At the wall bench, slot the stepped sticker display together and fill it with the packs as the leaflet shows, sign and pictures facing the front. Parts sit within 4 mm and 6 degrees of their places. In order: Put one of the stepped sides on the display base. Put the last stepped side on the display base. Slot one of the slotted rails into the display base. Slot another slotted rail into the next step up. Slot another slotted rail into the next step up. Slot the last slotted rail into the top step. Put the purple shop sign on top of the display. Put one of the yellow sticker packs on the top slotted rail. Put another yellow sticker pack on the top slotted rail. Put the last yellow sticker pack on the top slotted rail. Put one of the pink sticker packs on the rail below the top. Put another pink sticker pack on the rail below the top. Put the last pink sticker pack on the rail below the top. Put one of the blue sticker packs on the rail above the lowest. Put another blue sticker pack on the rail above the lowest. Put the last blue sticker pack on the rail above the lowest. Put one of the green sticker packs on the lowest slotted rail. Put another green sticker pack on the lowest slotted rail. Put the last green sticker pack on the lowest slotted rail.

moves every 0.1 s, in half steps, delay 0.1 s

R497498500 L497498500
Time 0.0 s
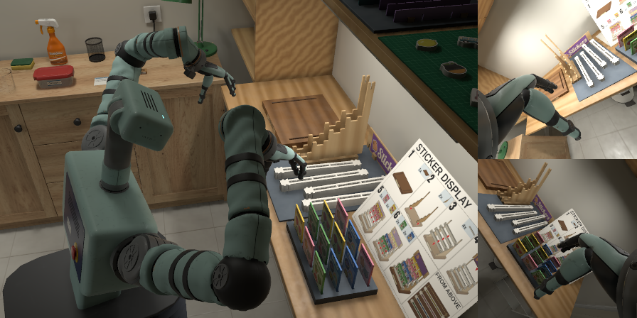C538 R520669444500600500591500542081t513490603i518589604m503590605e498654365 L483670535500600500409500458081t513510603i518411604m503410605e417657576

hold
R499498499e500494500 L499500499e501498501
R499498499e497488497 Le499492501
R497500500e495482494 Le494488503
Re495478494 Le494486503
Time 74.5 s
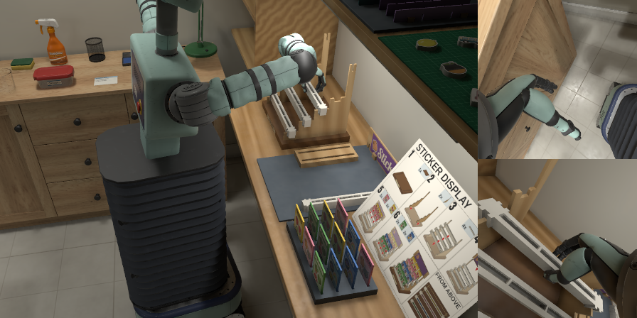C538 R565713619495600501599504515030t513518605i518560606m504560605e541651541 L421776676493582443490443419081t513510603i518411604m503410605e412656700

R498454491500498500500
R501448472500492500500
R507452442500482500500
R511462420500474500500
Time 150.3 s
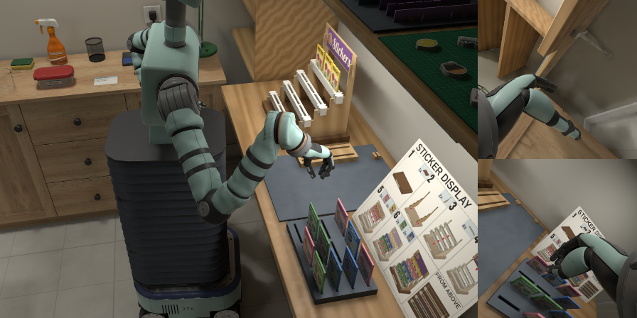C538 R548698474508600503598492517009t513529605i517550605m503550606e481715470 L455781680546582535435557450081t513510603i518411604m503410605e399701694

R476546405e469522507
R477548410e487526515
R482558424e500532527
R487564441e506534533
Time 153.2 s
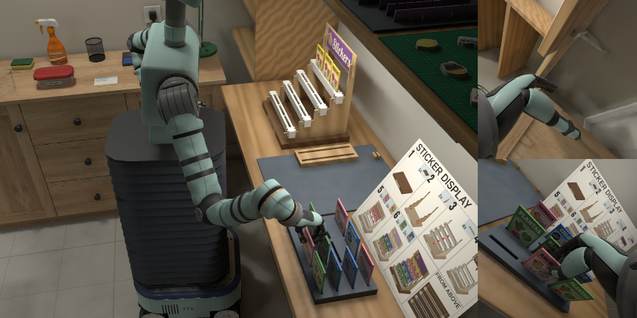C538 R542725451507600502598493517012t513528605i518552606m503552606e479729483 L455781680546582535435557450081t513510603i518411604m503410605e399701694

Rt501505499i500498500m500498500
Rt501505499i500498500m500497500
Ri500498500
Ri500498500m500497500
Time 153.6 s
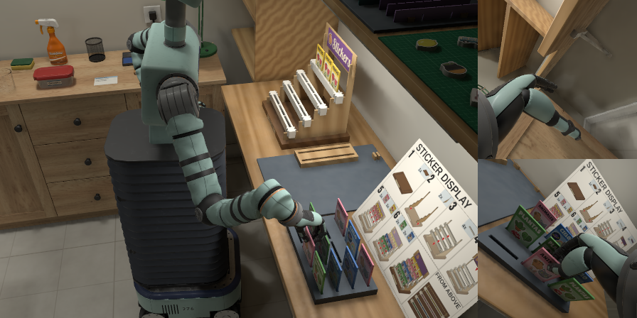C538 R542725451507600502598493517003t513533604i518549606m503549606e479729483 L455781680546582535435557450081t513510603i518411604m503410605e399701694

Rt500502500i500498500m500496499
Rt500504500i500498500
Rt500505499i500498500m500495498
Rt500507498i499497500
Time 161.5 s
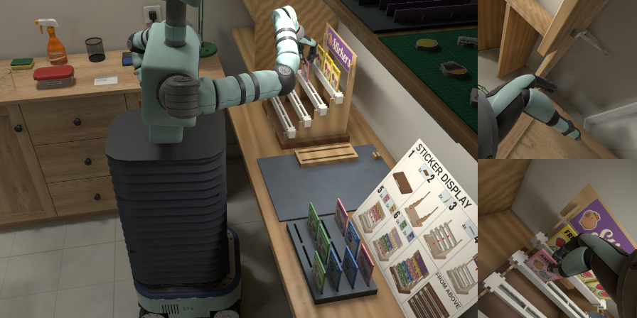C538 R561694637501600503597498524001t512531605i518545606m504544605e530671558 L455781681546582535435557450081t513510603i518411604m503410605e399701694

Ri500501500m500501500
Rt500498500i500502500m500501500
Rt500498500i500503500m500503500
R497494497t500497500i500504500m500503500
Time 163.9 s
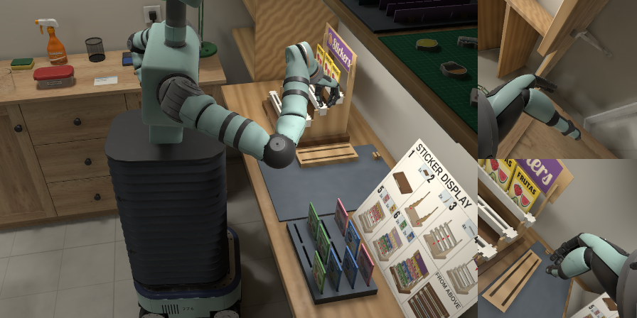C538 R566691551503600503598496522010t513527605i518551606m504550605e518685482 L455781681546582535435557450081t513510603i518411604m503410605e399701694

R505514390499502499500
R505514390e432526446
R505514390e435528456
R506514391499502499500e439526463
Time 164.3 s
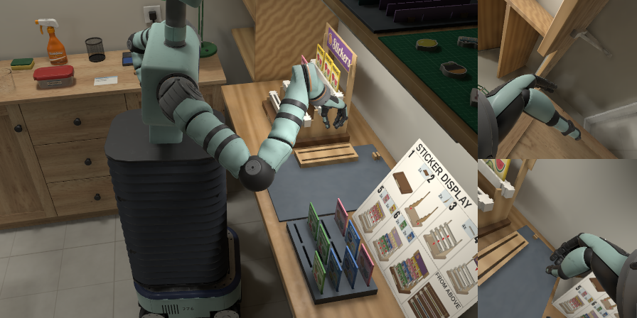C538 R567694527504600503598496521010t513527605i518551606m504550605e503691469 L455781680546582535435557450081t513510603i518411604m503410605e399701694

R508516390e443524471
R508516390496504498500e447522478
R506516391e455520484
R508516393499502499500e462522488
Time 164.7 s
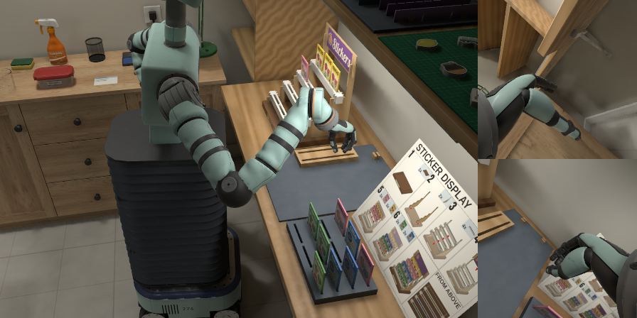C538 R569698505505600502598495520010t513527605i518551606m504550605e494695465 L455781680546582535435557450081t513510603i518411604m503410605e399701694

R508518393499502499500e469522493
R508518393e476518498
R508520393499502499500e483514499
R508520393e490510501
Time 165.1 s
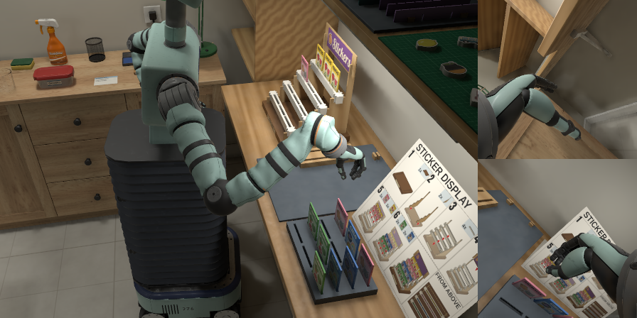C538 R571702481506600502598494519010t513527605i518551606m504550605e487700463 L455781680546582535435557450081t513510603i518411604m503410605e399701694

R508520393497504500500e500504503
R510522393e508498503
R509524394e514494503
R509522397497502497500
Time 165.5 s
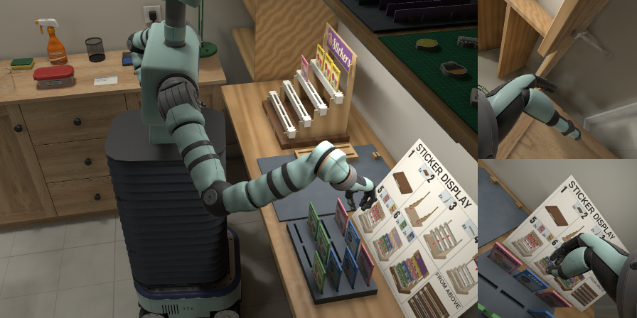C538 R573707457506600502598494518010t513527605i518551606m504550605e487700463 L455781680546582535435557450081t513510603i518411604m503410605e399701694

R508526408
R507530428
R505530461
R502526487
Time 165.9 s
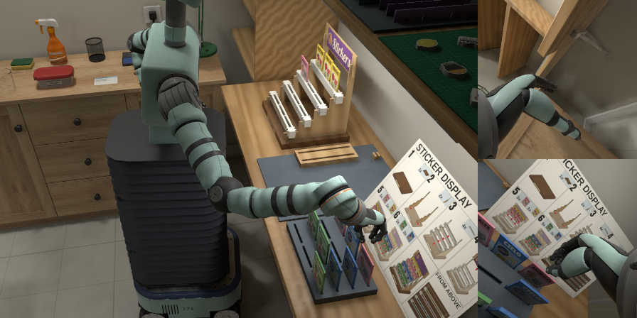C538 R575713437507600502598493517010t513527605i518551606m504550605e491697464 L455781680546582535435557450081t513510603i518411604m503410605e399701694

R500514500
R499502501499500501500
hold
R500496503
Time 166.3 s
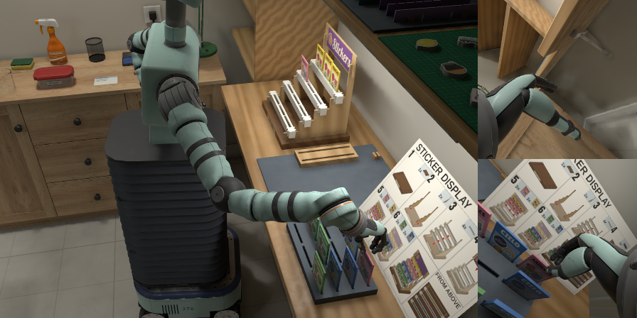C538 R575717435507600501598493517010t513527605i518551606m504550605e492698464 L455781680546582535435557450081t513510603i518411604m503410605e399701694

hold
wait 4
R498496504
hold
R498496504
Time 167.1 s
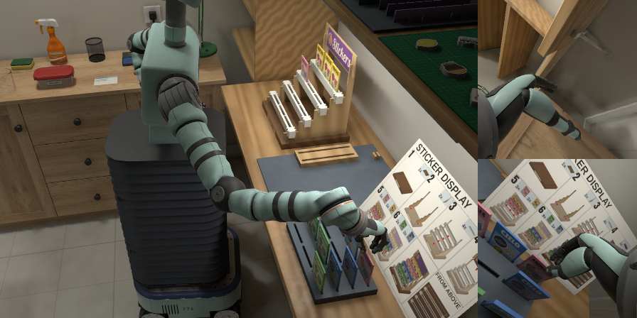C538 R575717435507600501598493517010t513527605i518551606m504550605e491698464 L455781680546582535435557450081t513510603i518411604m503410605e399701694

hold
hold
R500504500i500501500m499501500
R503512500t500498500i500502500m499503500
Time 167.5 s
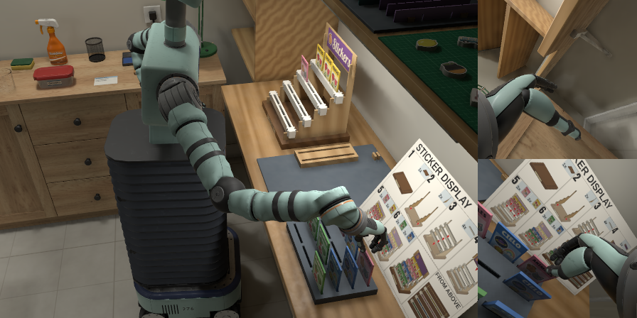C538 R575718436507600501598493517010t513527605i518551606m504550605e491699464 L455781680546582535435557450081t513510603i518411604m503410605e399701694

R503520500m500503500
R501524501
R499522501
R499516501
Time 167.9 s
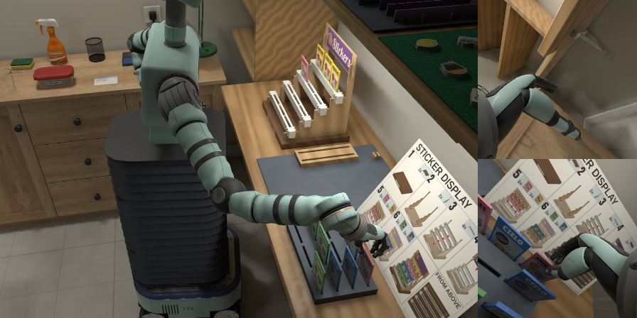C538 R576722435507600501598493517014t513526605i518553606m504553605e492700465 L455781680546582535435557450081t513510603i518411604m503410605e399701694

R499508501
hold
hold
hold
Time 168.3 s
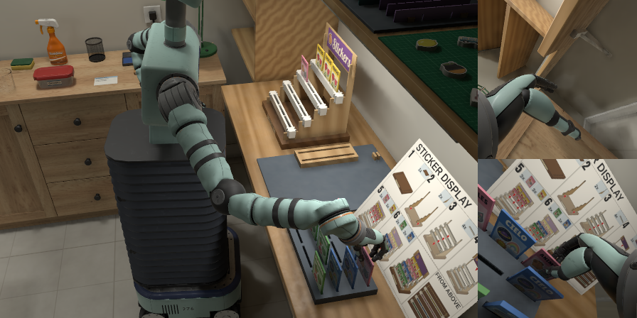C538 R576725435507600501598493517015t513526605i518553606m504553605e491702466 L455781680546582535435557450081t513510603i518411604m503410605e399701694

Rt500504500i500498500m499498500
hold
Rt500505499i500498500m500498500
Rt501506499i500498500m500498500
Rt501505499i500498500m500498500
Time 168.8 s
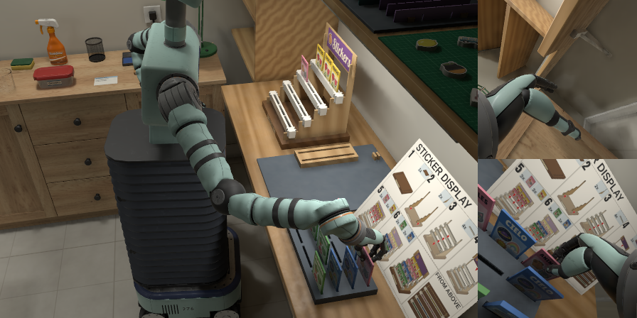C538 R576725435507600501598493517007t513531604i518550606m503551605e491702466 L455781680546582535435557450081t513510603i518411604m503410605e399701694

Ri500498500m500498500
Rt500502500i500498500m500498500
Ri500497500m500498500
Ri500497499m500497500
Rt500502499i500496499
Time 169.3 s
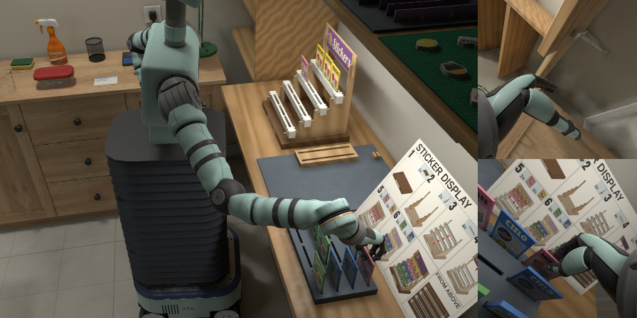C538 R576725435507600501598493517003t513534604i518548606m503549606e491702466 L455781680546582535435557450081t513510603i518411604m503410605e399701694

Rt499503499i500495499m501497500
Ri500495498m501497499
R499494501t499505499m501496499
R499482501t499506498i500498499m500496498
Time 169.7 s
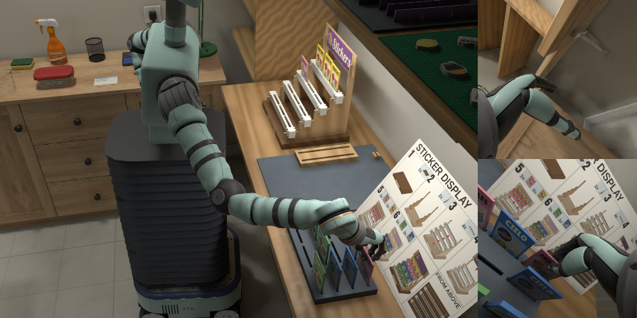C538 R575725435507600501598493517001t513533605i518546605m504546606e491701466 L455781680546582535435557450081t513510603i518411604m503410605e399701694

R499466501t499507498i499497499m500496498
R499444501
R499426501
R499420501501500499500
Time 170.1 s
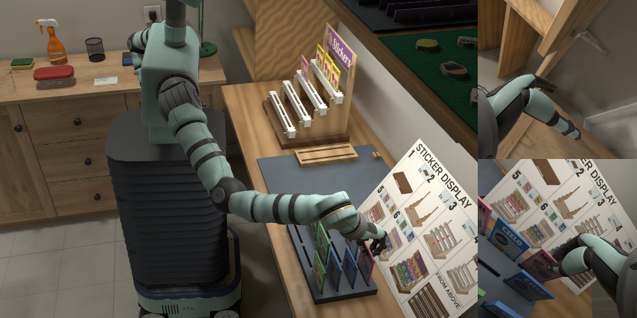C538 R575719435507600501598493517000t513533605i518546605m504546605e492698464 L455781680546582535435557450081t513510603i518411604m503410605e399701694

R500420506
R498418521
R495420542e503478494
R493436572
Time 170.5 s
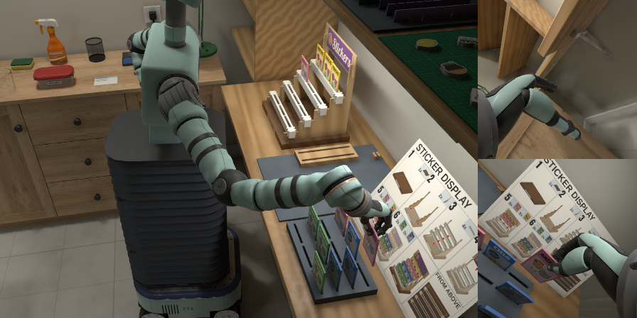C538 R575699438507600501598493517000t513533605i517546605m504546605e493689462 L455781680546582535435557450081t513510603i518411604m503410605e399701694

R492454594
R491472609501498501500
R491482611e492512500
R491486611503498500500e499510501
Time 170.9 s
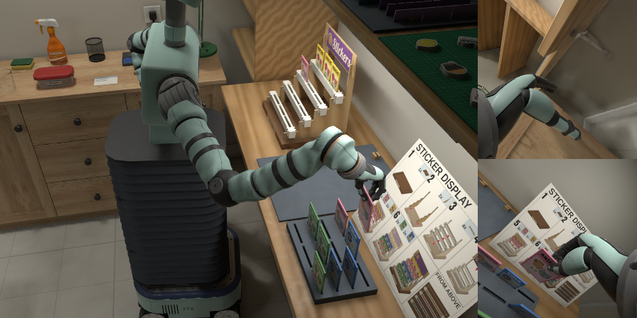C538 R574691456507600500598493517000t513533605i517546605m504546605e491690461 L455781680546582535435557450081t513510603i518411604m503410605e399701694

R492486613e501502501
R492488613503496500500e507494502
R492486613e515490505
R492486613e522488507
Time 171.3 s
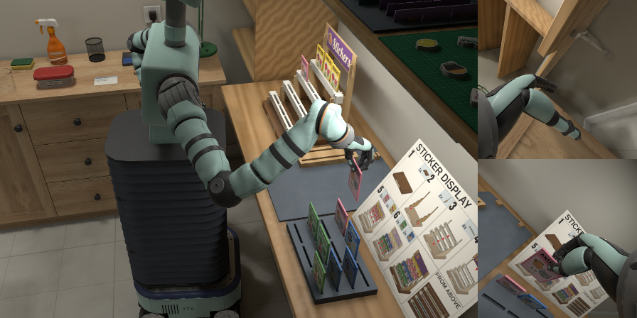C538 R572689480507600501598493518000t513533605i517546605m504546605e491691461 L455781680546582535435557450081t513510603i518411604m503410605e399701694

R492488613e529484511
R492490613503498500500e536484516
R492488613e543482520
R492488613503498500500e550480528
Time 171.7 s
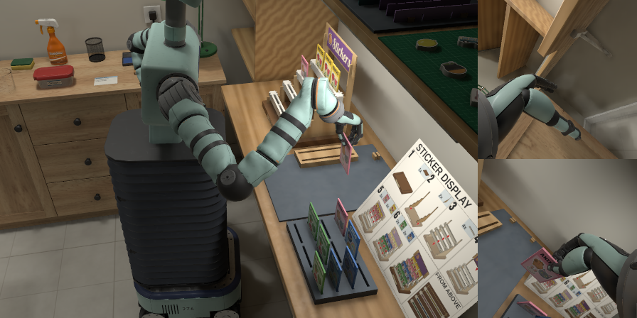C538 R570686507507600501598493519000t513533605i517546605m504546605e500686465 L455781680546582535435557450081t513510603i518411604m503410605e399701694

R492488613e555480534
R492490613503498500500e559480541
R492490613e561480549
R492488613503498500500e563480557
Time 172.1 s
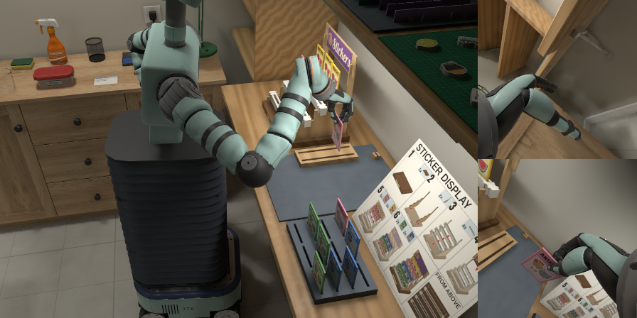C538 R569685529507600501598493520000t513533605i517546605m504546605e509682471 L455781680546582535435557450081t513510603i518411604m503410605e399701694

R491490611e561480564
R491492611501498499500e558480569
R491490611501496499500e555478575
R492492610e550478582
